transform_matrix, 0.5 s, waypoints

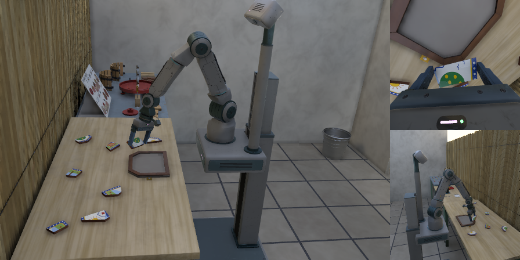R 487 64 82, 27 6 -96, 69 69 23, 95. Base. Camera 467 1766 895, -14 -91 -40, -99 13 6
matrix: -0.675 0.688 0.267 0.487 0.723 0.688 0.056 0.064 -0.146 0.231 -0.962 0.082; gripper: 0.095
base: 0.000 0.000 0.000

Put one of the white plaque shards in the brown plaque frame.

matrix: -0.125 0.990 0.060 0.466 0.953 0.103 0.284 0.129 0.275 0.093 -0.957 0.074; gripper: 0.082
base: 0.000 0.000 -0.001
